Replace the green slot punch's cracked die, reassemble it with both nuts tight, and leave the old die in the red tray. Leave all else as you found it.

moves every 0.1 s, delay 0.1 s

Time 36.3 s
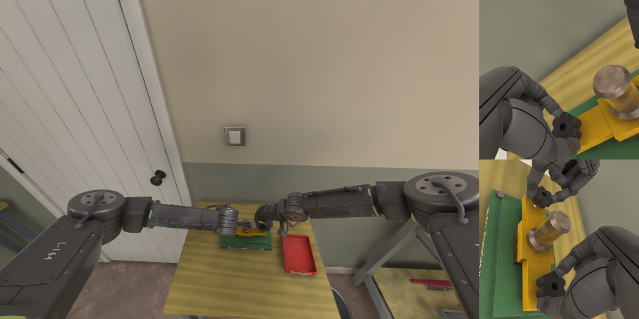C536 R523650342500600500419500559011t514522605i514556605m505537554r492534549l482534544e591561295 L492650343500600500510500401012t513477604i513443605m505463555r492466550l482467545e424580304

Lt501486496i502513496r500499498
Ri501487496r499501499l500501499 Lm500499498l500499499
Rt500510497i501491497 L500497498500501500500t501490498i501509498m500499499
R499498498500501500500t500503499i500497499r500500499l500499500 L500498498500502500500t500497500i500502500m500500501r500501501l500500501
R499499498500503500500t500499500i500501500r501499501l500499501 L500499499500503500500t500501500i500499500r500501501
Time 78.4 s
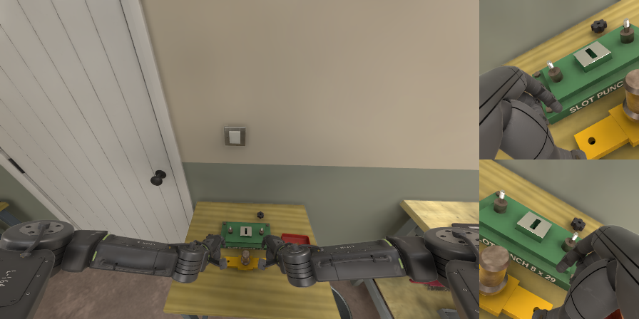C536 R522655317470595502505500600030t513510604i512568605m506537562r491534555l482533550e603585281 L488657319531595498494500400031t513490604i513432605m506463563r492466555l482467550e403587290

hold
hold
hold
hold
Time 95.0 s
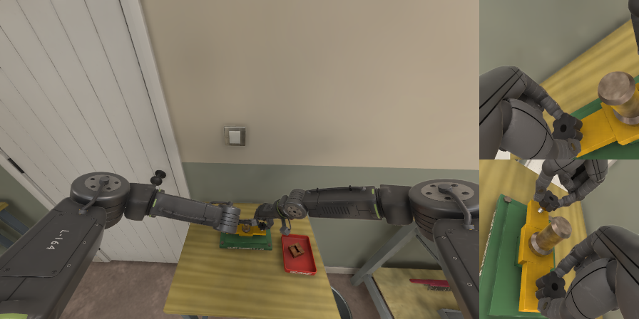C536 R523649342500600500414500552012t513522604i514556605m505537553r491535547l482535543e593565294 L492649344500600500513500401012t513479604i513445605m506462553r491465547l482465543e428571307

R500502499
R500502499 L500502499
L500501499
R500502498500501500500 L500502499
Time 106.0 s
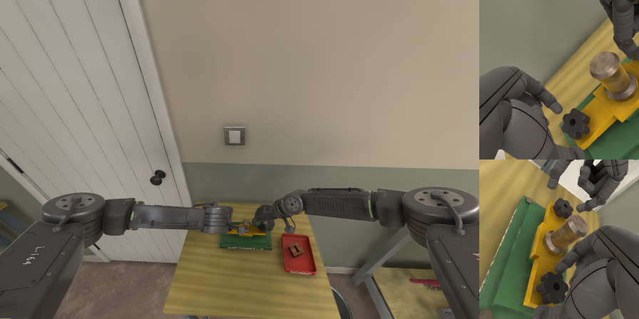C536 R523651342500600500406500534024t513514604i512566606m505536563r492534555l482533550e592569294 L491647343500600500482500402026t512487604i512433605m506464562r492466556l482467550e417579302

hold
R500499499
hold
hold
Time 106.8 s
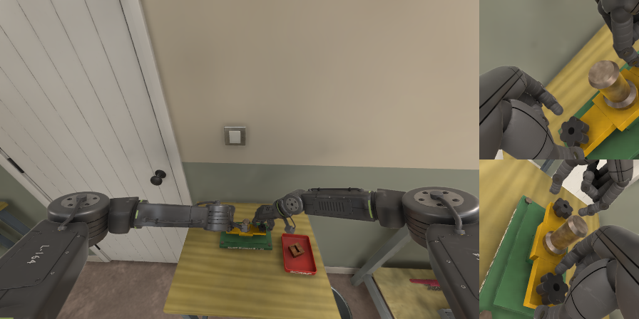C536 R523652342500600500407500538024t513514604i512565606m505536563r492534555l482533550e592567294 L492648344500600500482500402025t512487604i512435605m506464562r492466556l482467550e417579302

R499499498500523500500e486471510 L499507499500504500500e503500501
R498498497500523500500 L499507499500504500500
R498499497500523501500t500502501i500497500 L499507499500504500500t500498500i500502500
R499499498500521501500t500504501i500494500 L500506499500504500500t500495500i500505500
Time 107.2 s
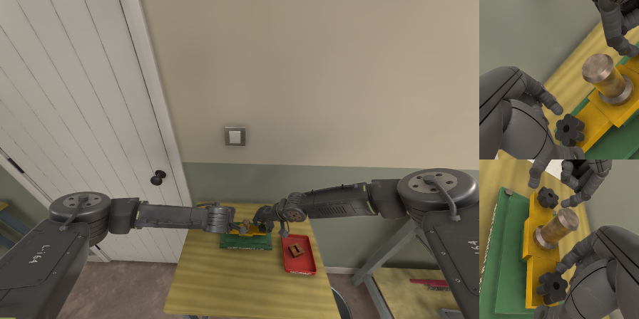C536 R523652342501600499419501559024t513514604i512565606m505536563r492534555l482533550e591563295 L492650344500600500478500402025t512487604i512435605m506464562r492466556l482467550e418579302

R501498500501518501500t500505500i500494500 L501503499500504500500
R501498500501512500500t500506500i500494500 L500501499500503500500t500495500i500505500
Rt500506500i500494500 Lt500496500i500504500
Rt500505500i500493500 Lt500496500i500504500
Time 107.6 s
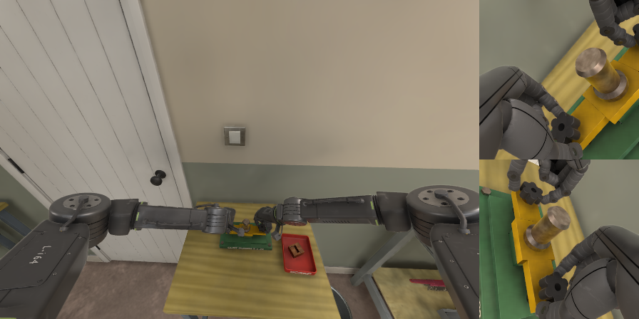C536 R523652342500600500432500573015t513519605i512559606m505536562r492534555l482533550e594569292 L492652344500600500474500403017t512482605i512440605m506464562r492466556l482467550e417579302

R500500499500502500500t500505500i500498500 L500499499500503500500t500496500i500505500
R500500499500514500500t500504499i501494499 L500499499500517500500t500496500i500499500
R500500499500530500500t501509498i502490497m500500498r500500498l500501498 L500499499500534500500t500499500i500501500
R500500499500543500500t502509497i502488496m500500497l501500498 L500500498500549500500t500495499i501507499r500500499e492473503
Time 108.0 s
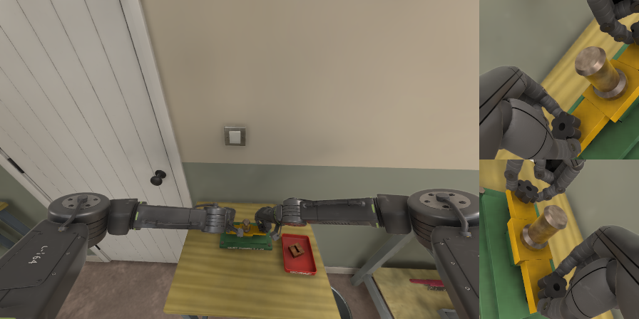C536 R523652342500600499438500578012t512522605i513557606m505536562r492534555l482533550e594572291 L492652344500600500465500406014t513479605i512441606m506464562r492466556l482467550e416578301

R500499499501548500500t502511497i501487496r500500497 L500500498500555500500t500490497i502514497m500500498r500500498l500500498
R500499499501544500500t503512497i501486496m500500497l501500498 L500499499500550499500t500486496i503519495m500500497r500500497l501500498
R500499499501537500500t504514497i501485496m500500497r500500498 L499498499500541499500t499487496e519459514
R500499499501532500500t506515496i502484495r500500498l500500498e483513505 L498497502501534499500m500500497r500500498l501500498e513478510
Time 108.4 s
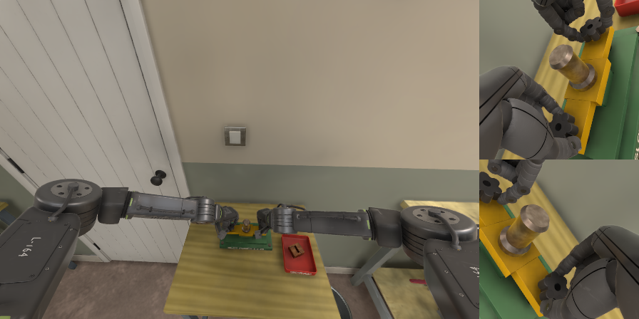C536 R523652342500600499482501598011t510522604i513556605m505536559r492534552l483533547e592581290 L492653343499600499420499440012t514476604i512441606m506464560r492466553l482467549e418566304

R500499499501530500500m500500497r500500498l500500498 L498497504502531499500m500500497r500500498
R500499499500535499500r500500498e475502512 L498497504501538500500t497489497i502514496r500500498l500500498
R499499499500539499500t502514496m500500497r500500498l500500498e469494517 L498497503501544499500t494488497m500500497r500500498l500500498
R499499499500531499500e473490516 L498497502500537498500
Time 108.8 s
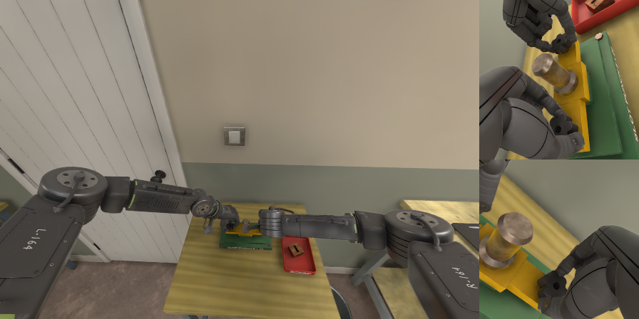C536 R523652343499600500518500598010t513523604i513557606m505536556r492534550l482533545e584583294 L492652344498600500403498474009t519476604i514445605m506464557r492467551l482467546e417571304

R499499499500519499500 L498497501500523497500t491488496m500500497r500500498l500500498
Rt505513496m500501499r500501498l500501499
L500497502
Lt490488496i501514495m500499499r500499498l500499499
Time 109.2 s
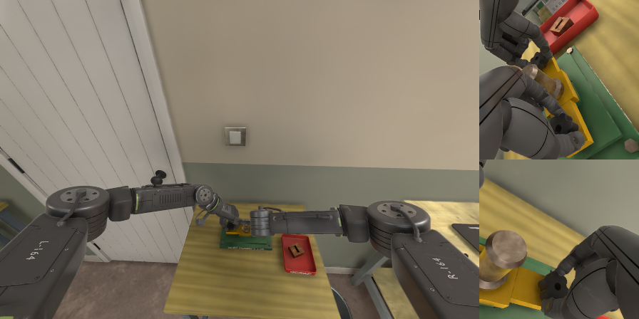C536 R523652342500600500539500592011t510523604i513557606m505537554r492534548l482534544e581581296 L492653343500600500400500500009t519476604i514445605m506464554r492467549l482467544e418576303

Rt507514496m500501499r499501499l500501499
R501499499500500500500
R500499499 L500499499500500500500
Lt489488496r500499499l500499499
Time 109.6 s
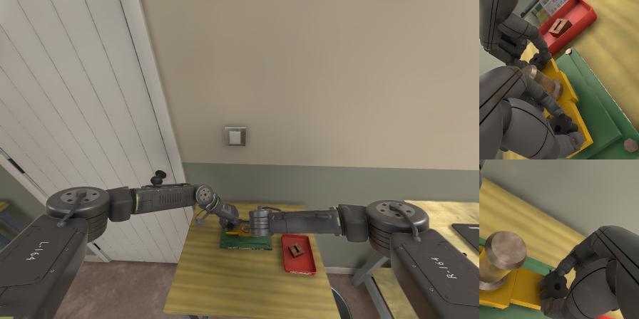C536 R523652342500600500539500592011t510523604i513556606m505538553r491535547l482535543e581581297 L492653343500600500400500500010t518476604i513445605m506463553r492466548l482466544e418576303

hold
Rt508514496r500501500
hold
hold
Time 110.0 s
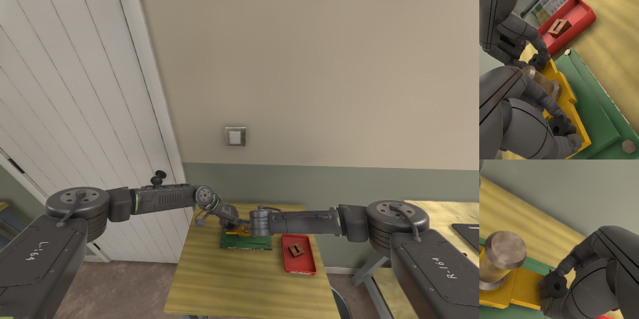C536 R523652342500600500539500592011t511523604i513556606m505538553r491535547l482535543e581582296 L492653343500600499400500500010t515476604i513445605m506463553r492465547l482465543e418576303

R500499499500499500500t504507498i501492498 L500498503501499500500t496494498i501507498
R500499499500497500500t499500500i500499500r500499500e500493502 L500497504501497500500t501500500i500500501
R500499499500495500500t500499500i500501500e501490503 L500497504501495500500t500501500i500499500
R500499499500493500500t500498500i500501500e502488503 L500497504500493500500t499501500i500498500
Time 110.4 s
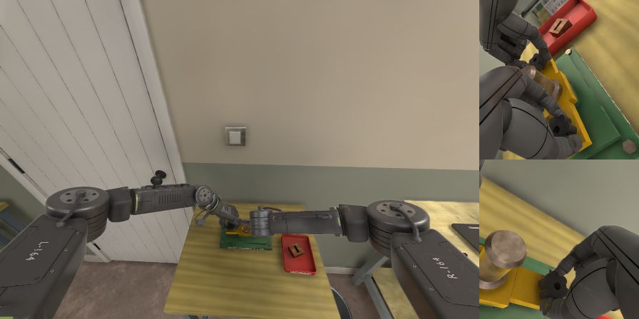C536 R523652342500600500538500593013t510522604i513558606m505538553r491535547l482535543e581580297 L492653343500600500400500499011t517477604i513444606m506463553r492465547l482465543e418576303

R501499499500488500500t500498500i500502500 L500498503500487500500t498502500
R501499499500482500500t500497500i500502500 L500498502500481500500t497502500i499498500
R501500499500478500500t501493500i500507499m500499504r500500502l500500502 L500499500500476500500t496507500i499494500m500501503r500501502l500501503
R500499499500477500500i500506499m500498506r500499503l500499503 L500499499500474500500t495507499i499494499m500501506r500501505e507467508
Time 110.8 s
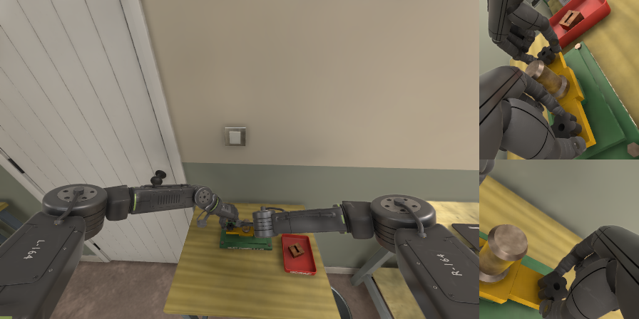C536 R523652342500600500524500597017t510520604i513560606m505538553r491535547l482535543e584577296 L492652344500600500401500484017t517481605i513440606m506463553r492465547l482465543e417572303

R500499499500477500500t502495500m500499507r500501504l500498505 L500499498500473500500t495507499i500494499m500501507r500501504l501502505e515460511
R500499499500477500500i499501500m500500505r500499505 L500499497500473500500t498503500i500498500l500500503e512470508
R501500499500474500500m500500504l500500503 L501499496499470500500t499500500m499499504r499499503e494505497
R500499499500466501500i500499500r500499504l501500501 L502499496499459500500t501499501l500500501
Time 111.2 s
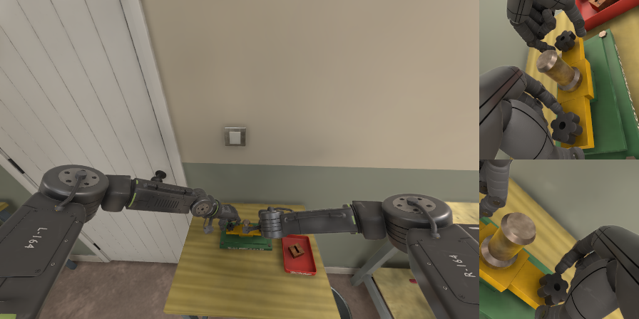C536 R523652342500600500498500600024t512514604i513565605m505537560r492534552l481533548e588575295 L491652344499600500410499456027t512488604i512434605m506464560r492466551l482466547e419563305

R500499499500457501500r500500502l501500501 L500499499501447500500i500501500r500500503l500500501
R499499498500450501500l501500501 L498497503503437500500m500500501r500500502
R500499499500450500500t500503500i500497500r500500501l500500502 L498496505504433500500l500500501e511543493
R501498500500460501500t500505500i500496500 L499497503503431499500r500500501e525534500
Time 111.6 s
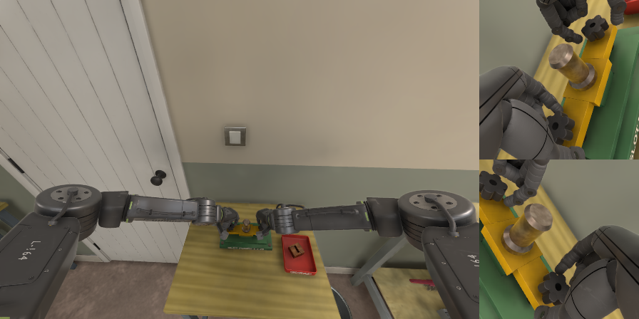C536 R523652342500600500453501588024t512514604i513565605m505536562r492534555l482533549e592568294 L492652343499600498448498415025t513487605i513435605m505463562r492466554l481466548e415579301

R501498501500474501500i500496500 L500498501502435500500t500496500i500504500l501501501e535522507
R501498501500486501500t500504500i500496500 L500499499502450500500t500495500i500505500l501501501e533512509
Rt500504500i500496500 L500499499501468501500t500495500i500505500
Ri500496500 L500499499501484501500t500495500i500505500
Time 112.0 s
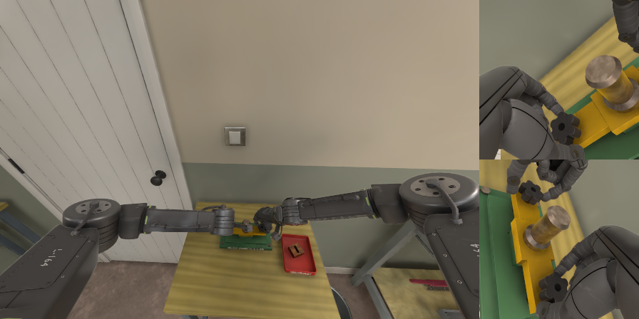C536 R523652342500600500429500570016t512519604i513560605m505536562r492534556l482533550e589561296 L492652344501600500511500401020t513483605i513438605m505463562r492466555l482467550e424584302

Rt500504500i500496500 Lt500495500i500505500
Rt500499500i500496500 Lt500495500i500505500
R499500498500503500500t500502500i500498500 L500499499500503500500t500495500i500505500e500494502
R499500498500515500500t501508498i501493498m500500499r500500498l501500498 L500499499500516500500t500496499i500504499e492486502
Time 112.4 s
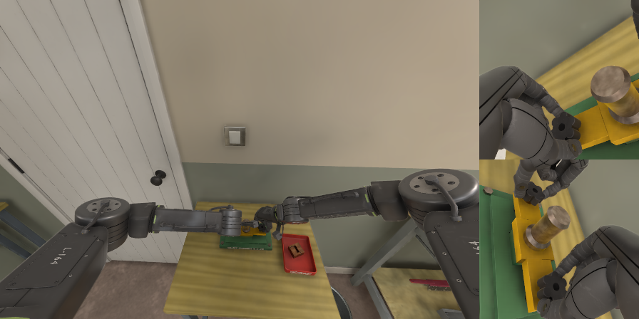C536 R523652342500600500428500569014t512520605i513557605m505536562r492534556l482533550e589561296 L492652344500600500520500402014t513479605i513442606m505463562r492466555l482467550e426584303

R500500498500527500500m500500497 L500499499500530500500t500491497i501510497m500500498r500500498l500500499
R500499498501537500500t501507498r500500497 L499499499500540500500t501487496i502513496m500500497l500500498
R500498499501538500500t503508498i501493498m500500497l500500498 L500499498500542500500t500492498i501508498r500500497l501500498
R500498500501529500500t505509498i501491498m500500497r500500498 L500499498500530500500t499491498i501509498m500500497l501500498
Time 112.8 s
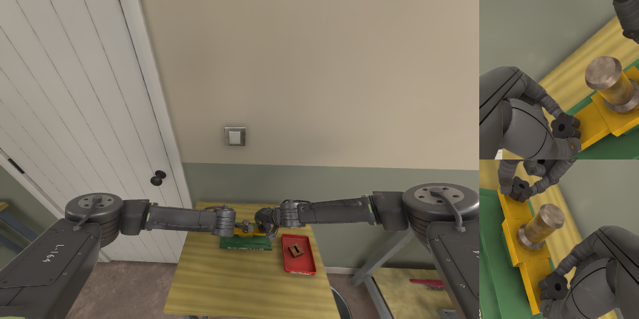C536 R522652342500600499450501586012t509522604i513557605m505536559r492534553l482533548e593571293 L492652344500600500489500401012t514478604i512443605m505463560r492466554l482467549e419579302

Rt507511498i500490497r500500498l501500498 L500499498500517499500t497490497i502511497m500500497r500500498l501500498
Rt508513497i500489497m500500497r500500498l501500498 Lt496489497i502513496r500500498
Rt509515496i500488496r500500498 Lt496488496i503515495m500500497r500500498l500500498
Rt510515497m500500497r500500498l500500498 L501499499500501500500t496487496i503516495r500500498l500500498
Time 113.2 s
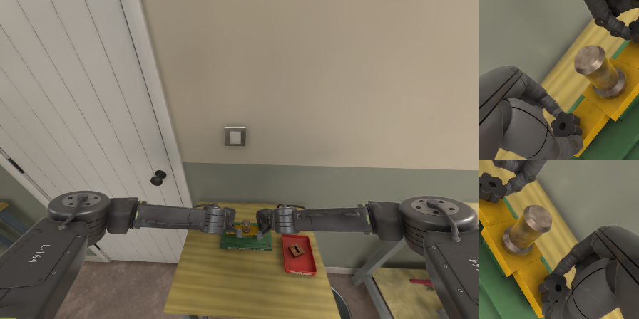C536 R523652342500600500467500594012t508521604i514556605m506536556r492533551l483533546e593574292 L492652344500600500469500405012t516477604i512443605m505463557r492466551l483467546e417578302

Rr500500498 Lt495487496m500500498r500500498
Rt510514497i500489497m500501498 Li503515496m500500498r500500498l500499498
R502499499500498500500t505507499i500495499m500501500 L501498499500502500500m500500498r500499498
R501499499500493500500t499500500i501500500m500500501r500500501l500500501 L501499499500505500500
